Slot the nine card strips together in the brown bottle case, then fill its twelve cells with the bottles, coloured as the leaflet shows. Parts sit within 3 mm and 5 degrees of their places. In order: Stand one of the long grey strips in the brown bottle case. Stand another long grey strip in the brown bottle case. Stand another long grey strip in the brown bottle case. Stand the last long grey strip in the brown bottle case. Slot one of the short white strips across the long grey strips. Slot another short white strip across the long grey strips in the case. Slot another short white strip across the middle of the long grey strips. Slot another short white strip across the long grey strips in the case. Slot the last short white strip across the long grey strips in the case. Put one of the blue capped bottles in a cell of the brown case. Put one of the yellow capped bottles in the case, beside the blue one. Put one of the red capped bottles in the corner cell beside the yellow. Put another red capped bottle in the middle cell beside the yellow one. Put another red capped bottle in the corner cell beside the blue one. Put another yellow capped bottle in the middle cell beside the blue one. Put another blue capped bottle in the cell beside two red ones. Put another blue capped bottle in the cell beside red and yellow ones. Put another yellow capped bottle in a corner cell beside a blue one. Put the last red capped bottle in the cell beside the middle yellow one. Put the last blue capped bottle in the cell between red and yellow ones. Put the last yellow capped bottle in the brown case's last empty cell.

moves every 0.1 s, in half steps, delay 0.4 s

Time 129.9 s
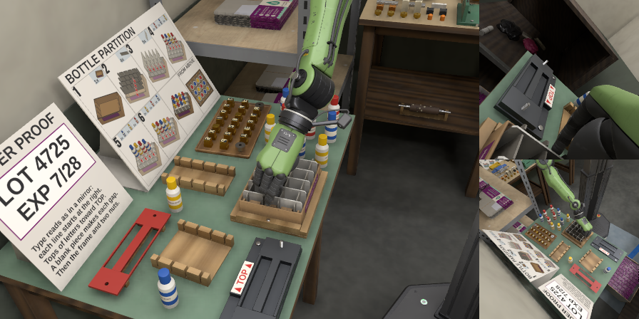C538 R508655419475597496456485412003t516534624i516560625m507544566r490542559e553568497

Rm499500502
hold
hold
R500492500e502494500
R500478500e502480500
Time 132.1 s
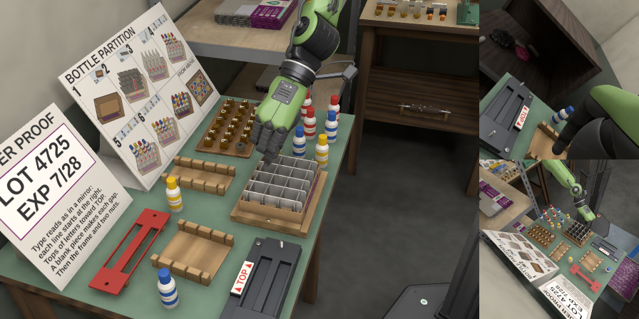C538 R509630420474597496456485412003t516534624i516560625m506544574r490540566e554543498

R476508474489512513500
R468510466491520515500t499498500i499502500
R461512457495528516500t500492500i499508500
R454514448499532512500
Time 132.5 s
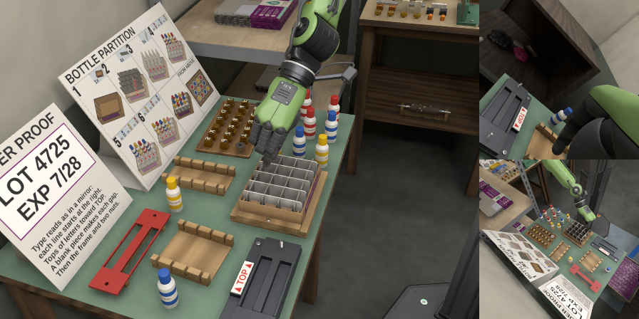C538 R508630418473596495455482412003t516534624i516560625m506544574r490540566e554544498

R448516438505534508500t500494500
R439516431512532503500
R433516425516528497500
R429514425519522491500
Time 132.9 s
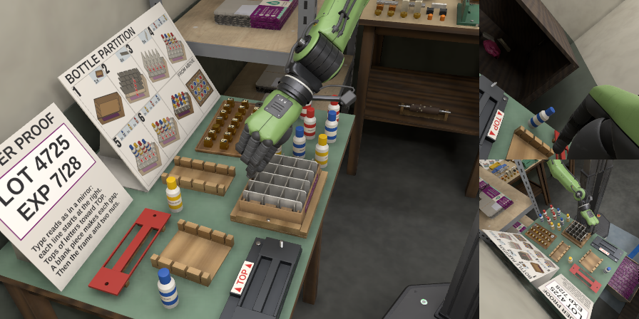C538 R500632411462592494445473421009t515530624i515564625m506544574r490540566e565563494

R427514426521514487500
R427514426519508487500
R429514431515502487500
R435512435513498489500
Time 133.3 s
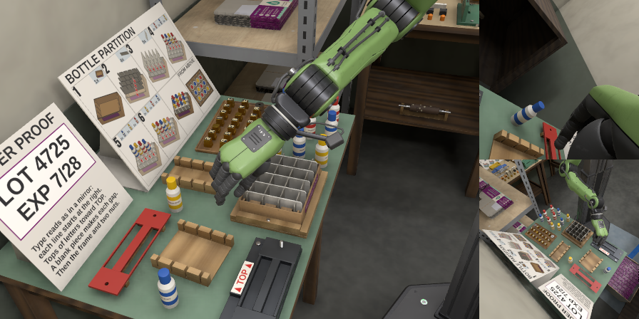C538 R488636398462592511429478433015t515526624i515568625m506544574r490540566e570586470

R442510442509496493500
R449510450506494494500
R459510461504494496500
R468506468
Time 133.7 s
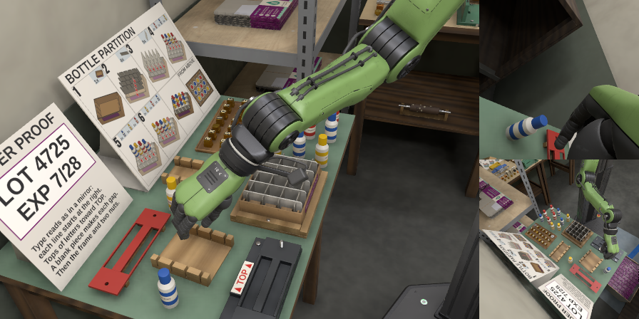C538 R474639384472593524425494434015t515526624i515568625m506544574r490540566e561591441

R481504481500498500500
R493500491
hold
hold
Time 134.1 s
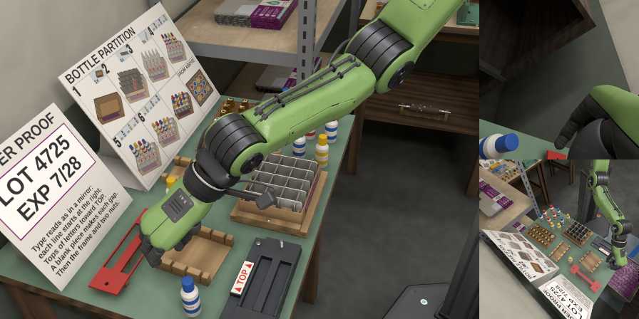C538 R465642374475593528427500431015t515526624i515568625m506544574r490540566e552585423

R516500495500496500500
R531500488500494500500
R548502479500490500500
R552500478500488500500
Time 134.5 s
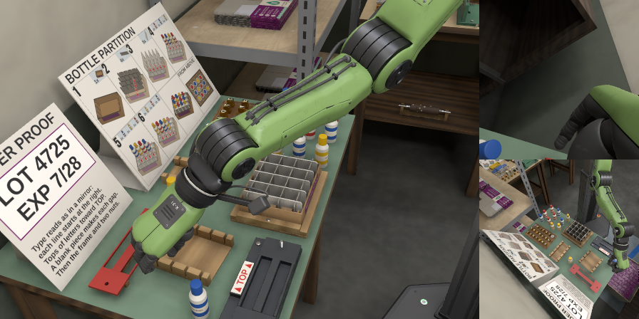C538 R463642372474593527428500431015t515526624i515568625m506544574r490540566e550583419

R550500480500488500500
R541500483500490500500
R525500490
R510500495
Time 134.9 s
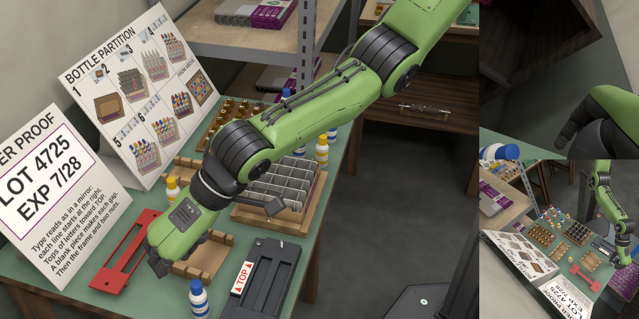C538 R470642369473593526431500427015t515526624i515568625m506544574r490540566e554586421

hold
hold
R498516498500498500500
R498530496
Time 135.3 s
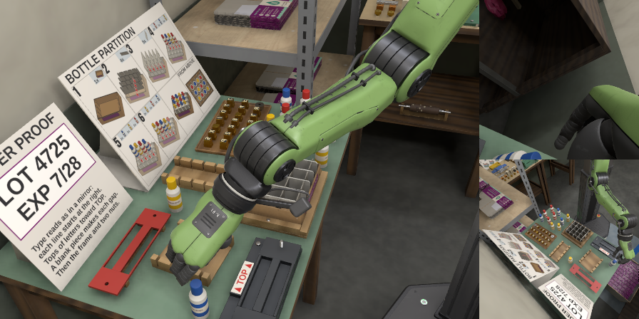C538 R477642366471593524436500424015t515526624i515568625m506544574r490540566e559590422

R500536496500498500500
R500532498500498500500
R500528500500498500500
R500520500
hold
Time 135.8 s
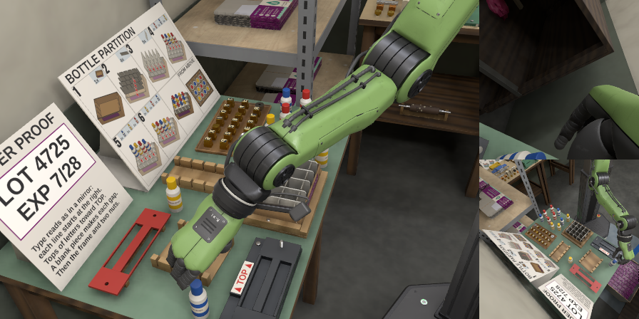C538 R477645366471593524436500423015t515526624i515568625m506544574r490540566e559590421

hold
R500500500
Rt500505500i500495500
hold
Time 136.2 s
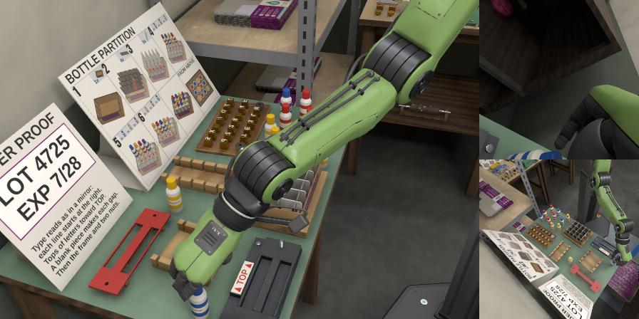C538 R476651366471593524437500422015t515526624i515568625m506544574r490540566e559589420

Ri500495500
Rt500504500i500495500
Rt500503500i500495500
Rt500499500i500498500
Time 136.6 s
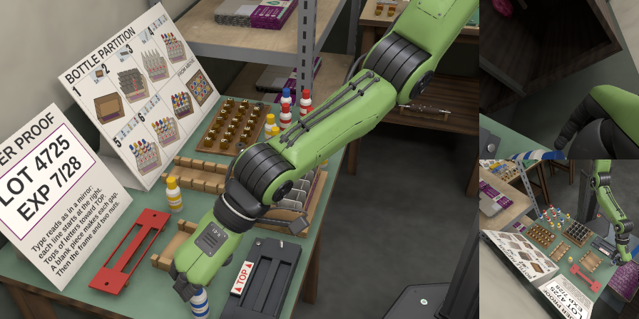C538 R476651366471593523437500422012t515528624i515566625m506544574r490540566e559589420

Rt500503499i500495498
Rt501508498i502492497m500500497r500500497
Rt501512496i502490496
Rr500500497
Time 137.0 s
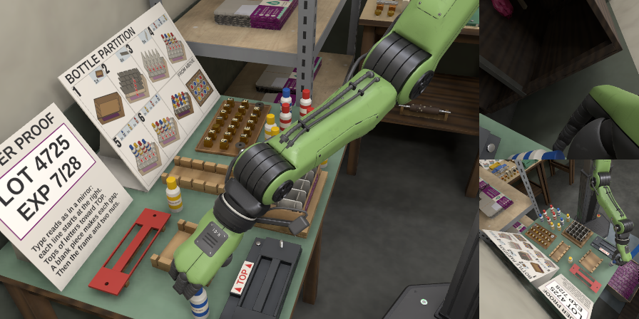C538 R476651366471593523437500422007t515530625i515562626m506544574r490540566e559589420

Rt501512496m500500497r500500497
Rt501511497i501490497m500500497r500500497
hold
Rm500500497r500501497
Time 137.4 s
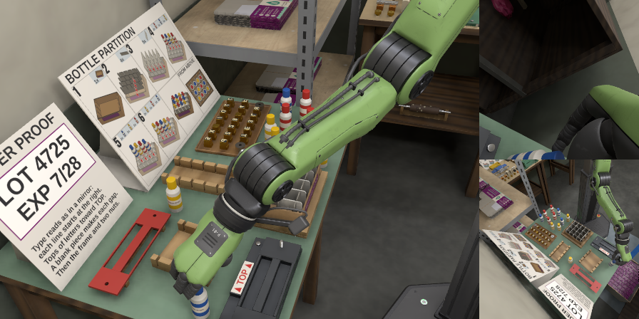C538 R476651366471593523437500422006t515531624i516560625m506544572r490540563e559589420

hold
R500486500m500500497r500501497
R500466500500502500500
R502444504500504500500m500500497r500501498
